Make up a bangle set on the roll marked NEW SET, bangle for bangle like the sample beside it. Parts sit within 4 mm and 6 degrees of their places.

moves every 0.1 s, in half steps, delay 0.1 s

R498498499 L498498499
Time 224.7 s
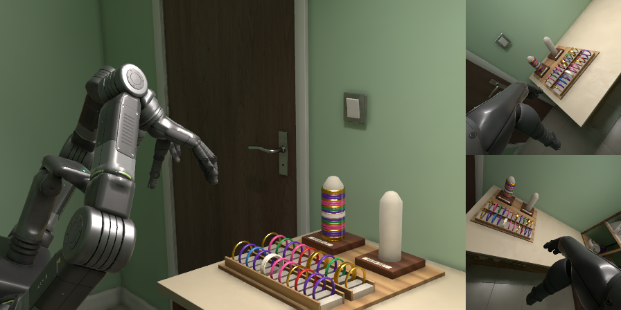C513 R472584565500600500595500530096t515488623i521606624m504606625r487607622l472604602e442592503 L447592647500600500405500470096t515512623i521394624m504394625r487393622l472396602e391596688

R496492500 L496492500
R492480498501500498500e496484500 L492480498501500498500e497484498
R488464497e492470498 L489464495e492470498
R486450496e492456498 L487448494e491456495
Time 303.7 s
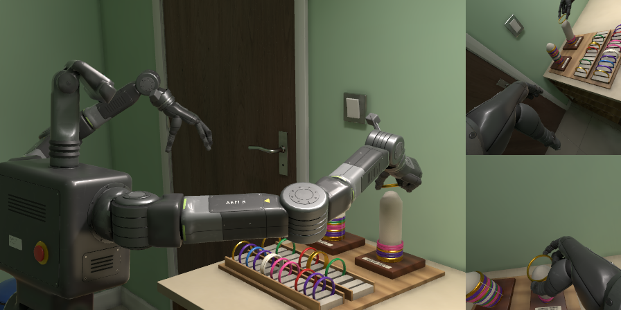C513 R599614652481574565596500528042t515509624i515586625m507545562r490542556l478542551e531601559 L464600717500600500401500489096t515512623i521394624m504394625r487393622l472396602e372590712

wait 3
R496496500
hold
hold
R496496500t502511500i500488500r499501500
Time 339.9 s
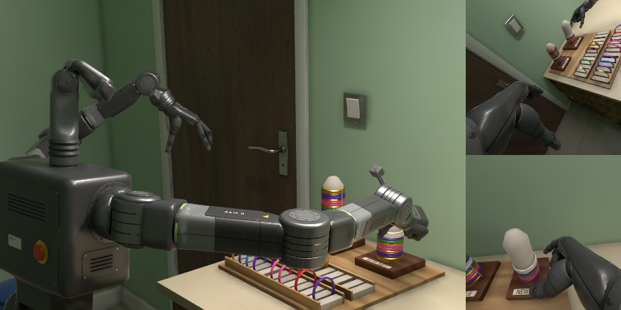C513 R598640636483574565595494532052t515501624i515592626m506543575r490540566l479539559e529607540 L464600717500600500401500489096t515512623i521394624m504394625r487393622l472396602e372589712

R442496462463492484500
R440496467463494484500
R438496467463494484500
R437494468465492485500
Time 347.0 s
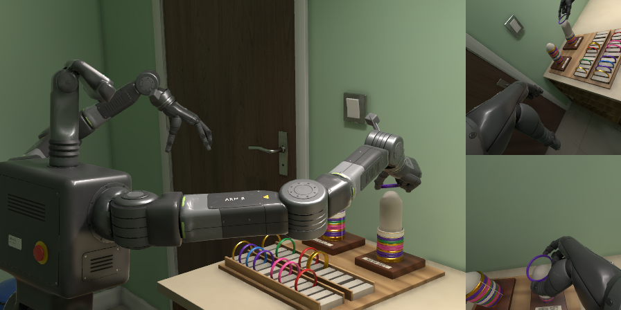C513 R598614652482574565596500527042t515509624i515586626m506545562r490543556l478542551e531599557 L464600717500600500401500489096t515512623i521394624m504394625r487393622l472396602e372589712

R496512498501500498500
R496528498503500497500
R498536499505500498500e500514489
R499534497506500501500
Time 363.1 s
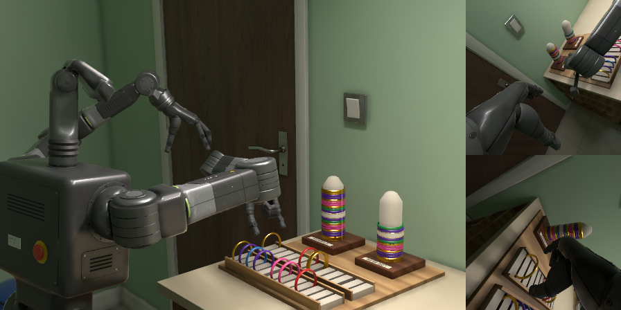C513 R520650679532584456581500559052t515501625i515592626m506543574r490540566l479539560e511597611 L464600718501600500401500489096t515512623i521394624m504394625r487393622l472396602e372589712

R505498493
hold
hold
hold
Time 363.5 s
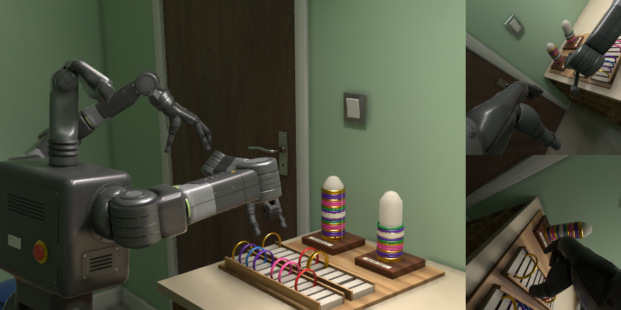C513 R521650678532584456581500559052t515501625i515592626m506543574r490540566l479539560e512597610 L464600718500600500401500489096t515512623i521394624m504394625r487393622l472396602e372589712

R499522497
R499544497t500502500i501499500
R499550497t500508500i501493500
R501538498t500511500i500490500
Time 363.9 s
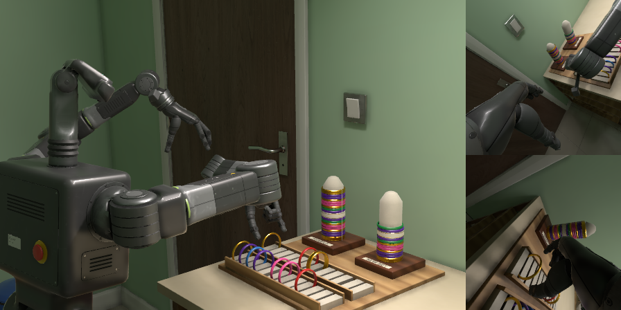C513 R521654678532584456581500559051t515502625i515592626m506543574r490540566l479539560e511600611 L464600718501600500401500489096t515512623i521394624m504394625r487393622l472396602e372589712

R501522498t500510500i500490500
R499512497t500501500i500499500r500500499
R499506497t501506500i501495500m500500498r500501498l500501498
Rt501511500i501490500m500500497r500500497l501500497
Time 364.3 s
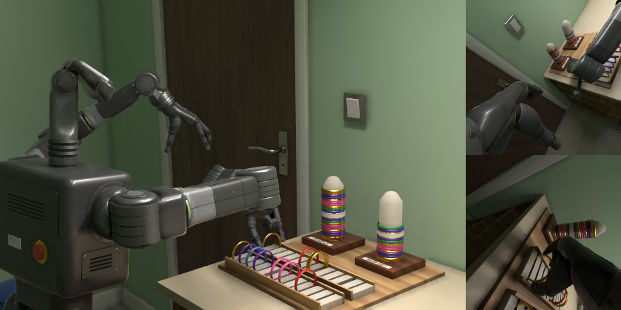C513 R521660678532584456581500559042t515508625i515586626m506543574r490540566l479539560e511602611 L464600718501600500401500489096t515512623i521394624m504394625r487393622l472396602e372589712

Rm500500497r500500497l501501497
Rt501512499i501488499m500500497r500500497l501501497
Rm500500497r500500497
R499488497m500500497r500500497l500500498
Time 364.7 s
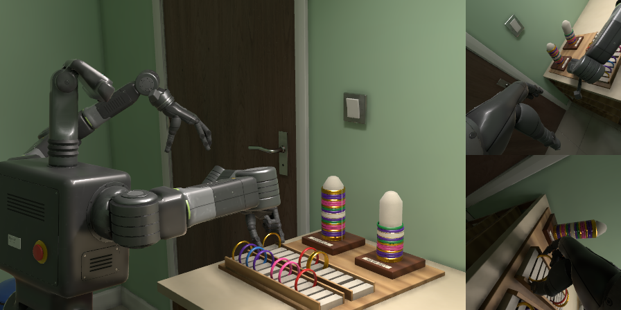C513 R521660678532584456581500559041t515509625i515586626m506543571r490540562l479540556e511603611 L464600718501600500401500489096t515512623i521394624m504394625r487393622l472396602e372589712

R499470497m500500497r500500497l500500498
R502444496506502502500
R502424494515504506500i500489500m500500497r500501497l500501498
R511412490524506510500
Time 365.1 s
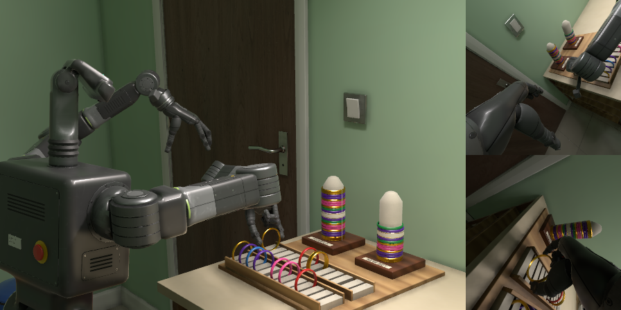C513 R521655678531584457581500559041t515508624i516586625m506544567r490540559l479540554e512600611 L464600718500600500401500489096t515512623i521394624m504394625r487393622l472396602e372589712

R522406484531508514500m500500497l500501498
R542410479532508516500m500501498r499501499
R559418474534508517500e542482424
R573432468534508517500e541498422
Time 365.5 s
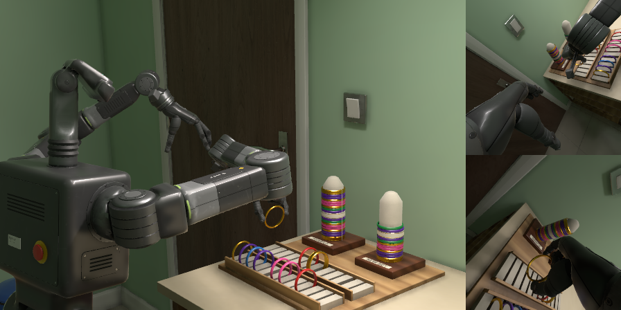C513 R525638677522594473584496554041t515509624i515586625m506544564r490541557l478541551e518592600 L464600718501600500401501489096t515512623i521394624m504394625r487393622l472396602e372589712

R581446463534510517500t500511500m500501499r500502499e537506420
R586454463534510517500e531506418
R590458463535508515500
R591460461535508515500
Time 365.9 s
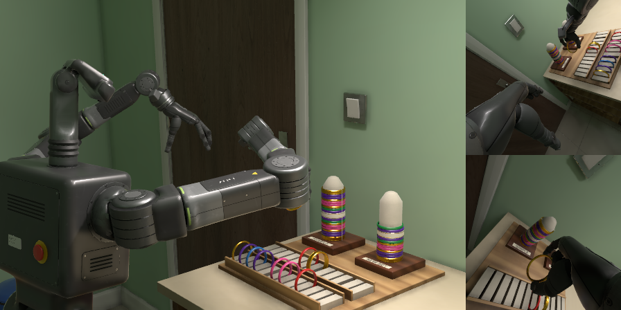C513 R540626671509599495588495548042t515508624i515586625m506545563r490543556l478541551e526592584 L464600718500600500401500489096t515512623i521394624m504394625r487393622l472396602e372589712

R591464461535508515500
R588466462535508515500
R588468464533508514500
R588468464534510517500
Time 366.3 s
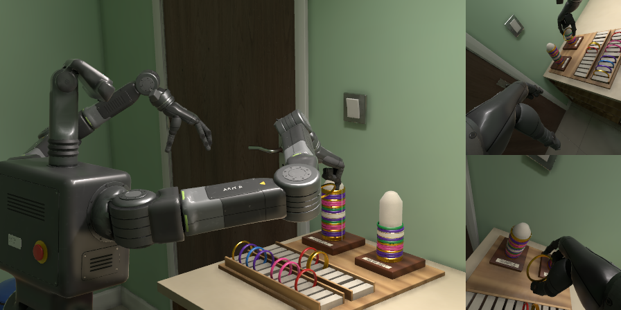C513 R559619665498598519591494541042t515508625i515586625m506545562r490543556l478541551e530594569 L464600718500600500401500489096t515512623i521394624m504394625r487393622l472396602e372589712

R590472463534510517500
R591482461535508515500
R593488462535508515500
R590496463533508514500
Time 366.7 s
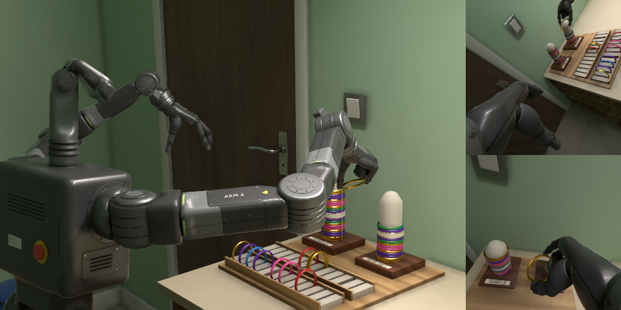C513 R577614659488590542594497535042t515508625i515586625m506545562r490543556l478541551e531597560 L464600718500600500401500489096t515512623i521394624m504394625r487393622l472396602e372589712

R580500467529508513500
R567506472524508510500
R548506479518506508500
R529504489514504504500
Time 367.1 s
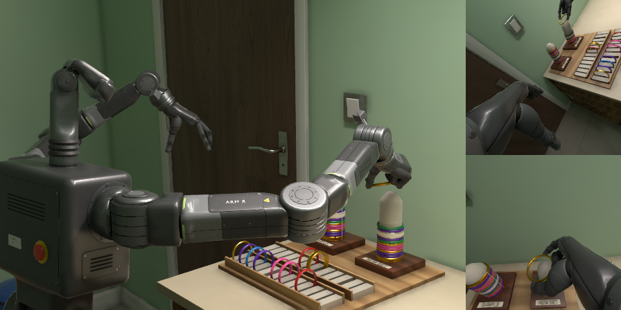C513 R594614653482578560596500529042t515508625i515586625m506545562r490543556l478541551e531601558 L464600717500600500401500489096t515512623i521394624m504394625r487393622l472396602e372589712

hold
hold
hold
hold
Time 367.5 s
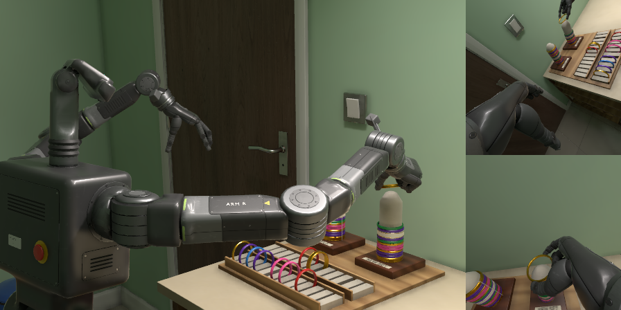C513 R598615652482574565596500528042t515508625i515586625m506545562r490543556l478541551e531602559 L464600717500600500401500489096t515512623i521394624m504394625r487393622l472396602e372589712

hold
hold
R495496502
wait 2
R496496500
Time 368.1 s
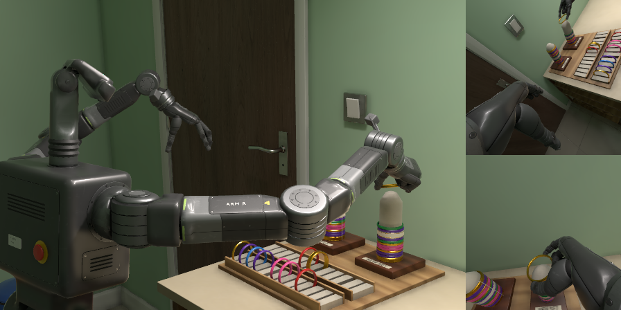C513 R598614652482574565596500527042t515508625i515586625m506545562r490543556l478541551e531602559 L464600717500600500401500489096t515512623i521394624m504394625r487393622l472396602e372589712

hold
hold
R496514498503500499500
R496530498504500500500
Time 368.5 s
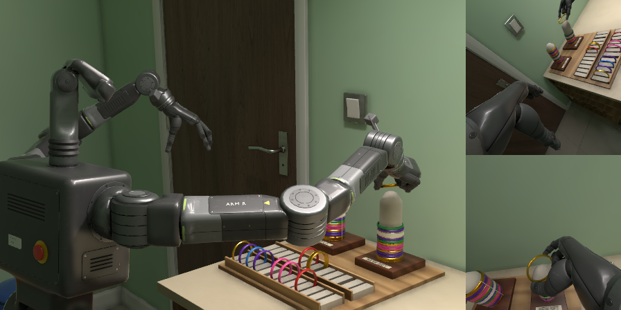C513 R598614652482574564596500527042t515508625i515586625m506545562r490543556l478541551e531602559 L464600717500600500401500489096t515512623i521394624m504394625r487393622l472396602e372589712

R499540497506500501500
R499532497508500501500
R498526495515500505500
R498520490525500507500
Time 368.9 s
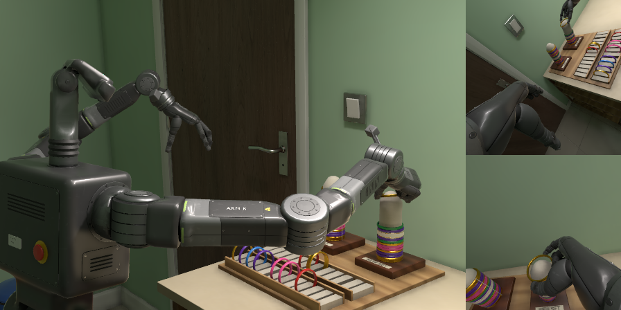C513 R598621652482572567596499527042t515508625i515586625m506545562r490543556l478541551e531606556 L464600717500600500401500489096t515512623i521394624m504394625r487393622l472396602e372589712

R500520491534500508500
R499524493532500507500
R500536496520500504500
R498548499
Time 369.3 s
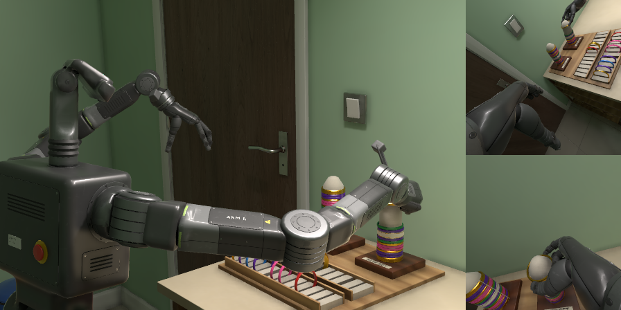C513 R598626651478556580596499527042t515508625i515586625m506545562r490543556l478541551e530614551 L464600717500600500401500489096t515512623i521394624m504394625r487393622l472396602e372589712

R497554501502500501500
R496546500t500508500i501491500
R496532498t500503500i500497500
R496520500t500499500i500501500
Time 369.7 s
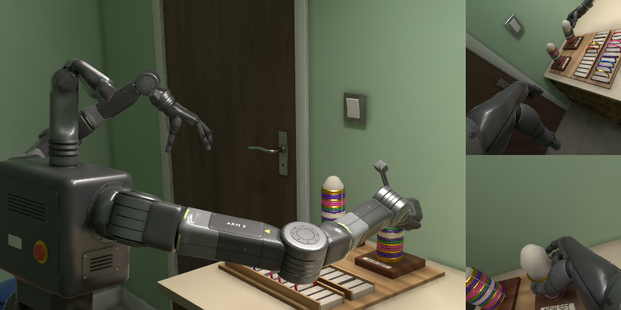C513 R598636651477553582596499527042t515508625i515586625m506545562r490543556l478541551e529619550 L464600718500600500401500489096t515512623i521394624m504394625r487393622l472396602e372589712

Rt500499500i500502500
Rt500498500i500502500
R498496499t500498500i500502500
Rt500495500i500504500m500499502r500499501l500499501
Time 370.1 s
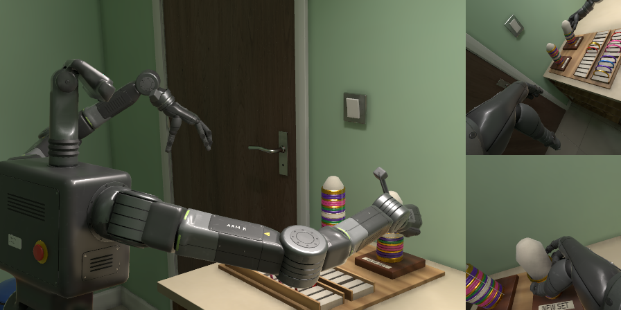C513 R598639651477553582596499527045t515507625i515588625m506545562r490543556l478541551e528620550 L464600717500600500401500489096t515512623i521394624m504394625r487393622l472396602e372589712

Rm500499505r500500503l501498503
Rm500499506r500499504l500498505
R500492489498500499500m500500506r500497505
R504484471493498497500m500500506r500498505l500500502
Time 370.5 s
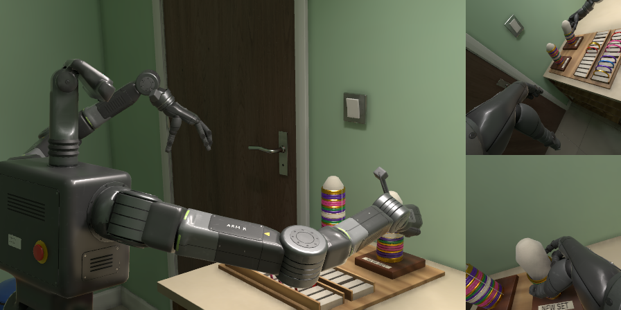C513 R598639651477553582596499527051t515502625i515592625m506544567r490543559l479539554e528620550 L464600717500600500401500489096t515512623i521394624m504394625r487393622l472396602e372589712

R506476450483496493500m500500505r500499505l501500502
R505472439475494487500
R490476437468494484500r500500502l500500502
R469484441463494484500r500500501l500500502
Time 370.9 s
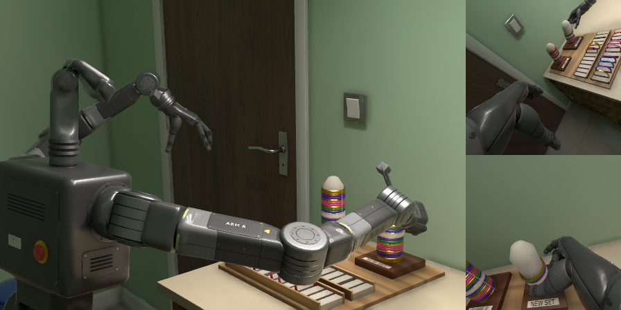C513 R600636642478562576595497530051t515502625i515592625m506544573r490540565l479539557e529617546 L464600717500600500401500489096t515512623i521394624m504394625r487393622l472396602e372589712

R449492447463494484500r500500501
R438500458463494484500
R431502468464492482500
R425502476466492483500
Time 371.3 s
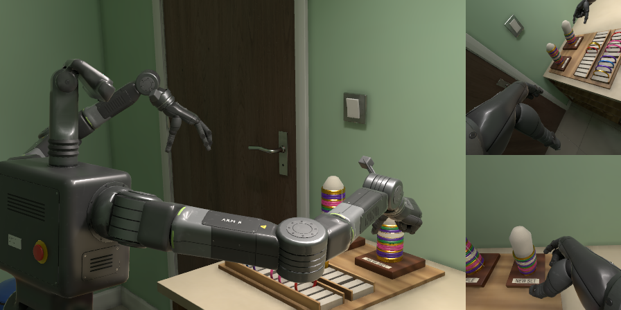C513 R592636631485581557594494534051t515502625i515592625m506544574r490540566l478539559e527610534 L464600717500600500401500489096t515512623i521394624m504394625r487393622l472396602e372589712

R421502485465492485500
R419500491463492484500
R418498497463492484500
R417498501463494484500
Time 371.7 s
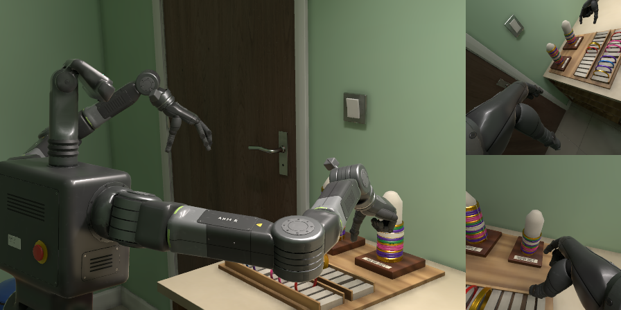C513 R577637626493594535591492541051t515502625i515592625m506544574r490540566l478539559e525607528 L464600717500600500401500489096t515512623i521394624m504394625r487393622l472396602e372589712

R418496504463494484500
R417498505463492486500
R416500507464492487500
R416500507465494485500e515492550
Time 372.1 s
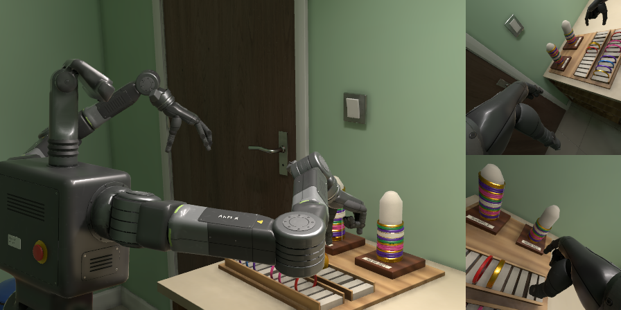C513 R561637625504599510588492547051t515502625i515592625m506544574r490540566l478539559e527606531 L464600717500600500401500489096t515512623i521394624m504394625r487393622l472396602e372589712

R414500506463494484500
R417502505463492484500
R417508505463492484500
R419516506463492484500
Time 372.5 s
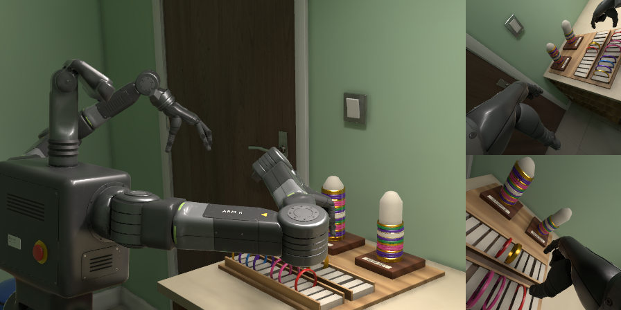C513 R545638625516598486585494552051t515502625i515592625m506544574r490540566l478539559e529605541 L464600718500600500401500489096t515512623i521394624m504394625r487393622l472396602e372589712

R425526507463494484500e510486583
R437542505463494486500e506476581
R457546503471496487500e502476566
R475544502482496492500e499484543
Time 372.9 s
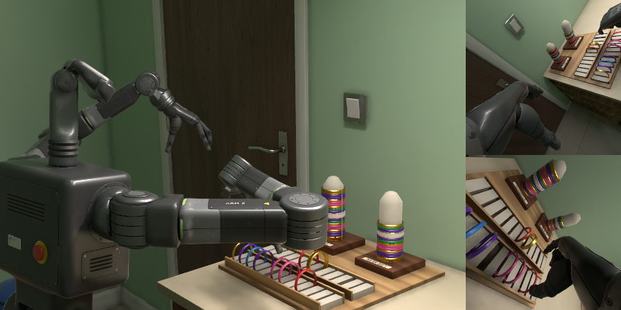C513 R531643625528589463582498557051t515502625i515592625m506544574r490540566l478539559e531603557 L464600718500600500401500489096t515512623i521394624m504394625r487393622l472396602e372589712

R489530500491498496500e499488522
hold
hold
hold
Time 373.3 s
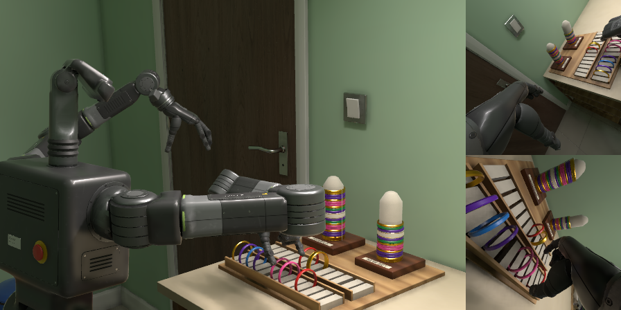C513 R528650625532584456581499559051t515502625i515592625m506544574r490540566l478539559e531601563 L464600718500600500401500489096t515512623i521394624m504394625r487393622l472396602e372589712

hold
hold
hold
R501500498
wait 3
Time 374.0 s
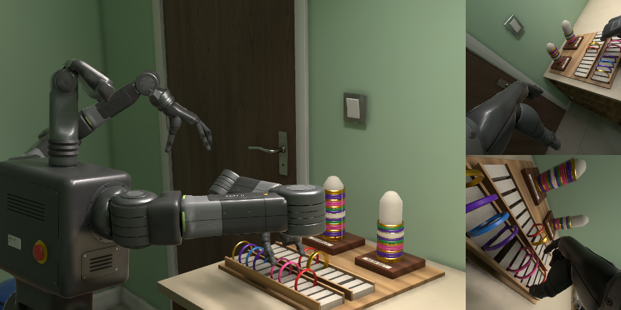C513 R529650625532584456581500559051t515502625i515592625m506544574r490540566l478539559e531601562 L464600718500600500401500489096t515512623i521394624m504394625r487393622l472396602e372589712

R499520497e499498502
R499542497t500502500i500497500e499498506
R498548499t500507500i500492500e500494511
R498538499t500511500i500488500e500492511
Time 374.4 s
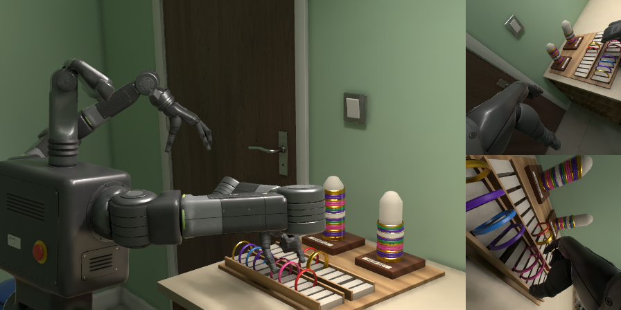C513 R529656624532584456581500559049t515503625i515590625m506544574r490540566l478539559e531600563 L464600718500600500401500489096t515512623i521394624m504394625r487393622l472396602e372589712

R500522500t500506500i500499500e499494506
R498510499i500496500r500500499
R499506497t502508500i501491500m500500497r500500497l501501498
Rt501510500i501486500
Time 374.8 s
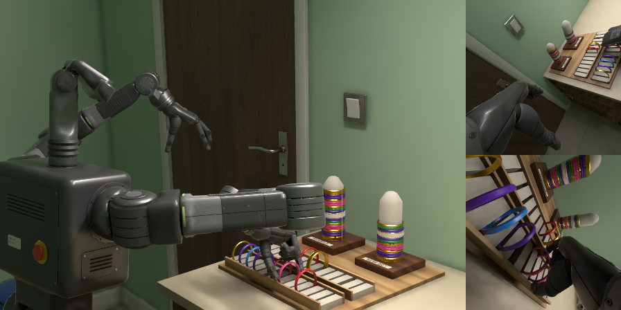C513 R529660625532584456581500559043t515507625i515586625m506544574r490540566l478539559e531599564 L464600718500600500401500489096t515512623i521394624m504394625r487393622l472396602e372589712

Ri501488500m500500497r500500497l501500497
R498498499t501512499i501488499m500500497r500500497l500500498
Rm500500497r500500497l500500498
R498488499m500500497r500500497l500500498
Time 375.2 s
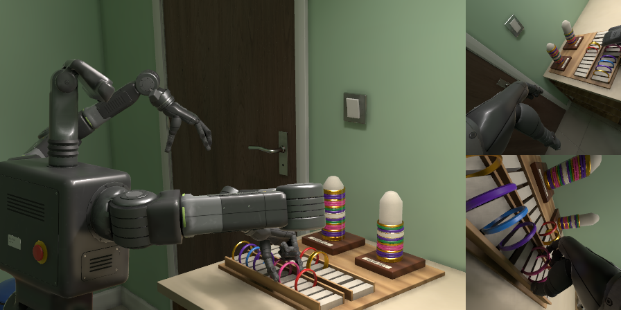C513 R529660625532584456581500559042t514507624i515585625m506544569r490540562l479540556e531600564 L464600718500600500401500489096t515512623i521394624m504394625r487393622l472396602e372589712

R499470497
R499446497506502502500m500500497r500501497l500501498e498458488
R500428496514504508500e498450469
R508414497523506512500e496456450
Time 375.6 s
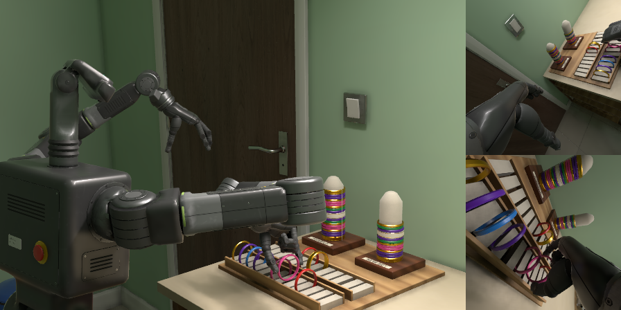C513 R529653625531585458581499558042t515507624i515584625m506544566r490541558l479540553e531596563 L464600718500600500401500489096t515512623i521394624m504394625r487393622l472396602e372589712

R518410499529508515500t501512500m500501498r500501498l500501498
R533412505533508514500
R550424511533508514500
R562432518533508514500m500500499r499501499
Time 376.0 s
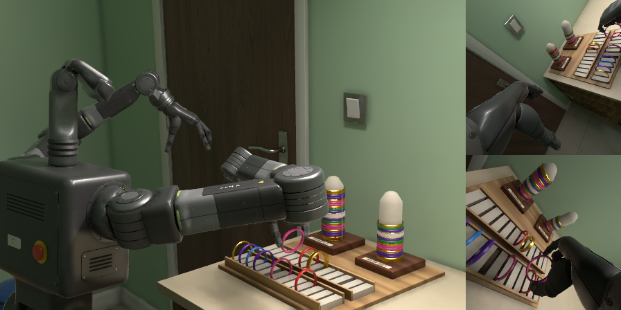C513 R533636626520595476584496553043t515507624i515584625m506545563r490542556l478542551e530589551 L464600717500600500401500489096t515512623i521394624m504394625r487393622l472396602e372589712

R571442522534508517500
R576448522534508517500
R580456522535510515500
R579460524535510515500
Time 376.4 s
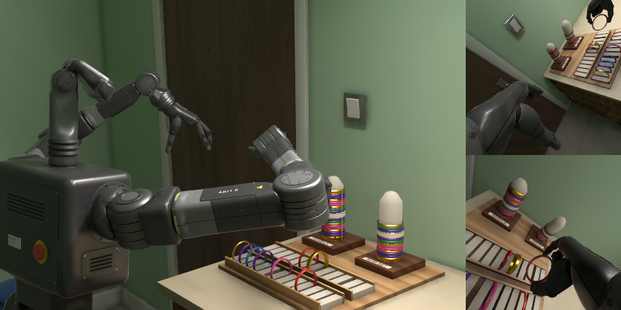C513 R547625632507600497588495547043t515507624i515584625m506545563r490542556l478542551e529589543 L464600718500600500401500489096t515512623i521394624m504394625r487393622l472396602e372589712

R579462524535508515500
R580464526535508515500
R580466526536508513500
R582470527536510513500
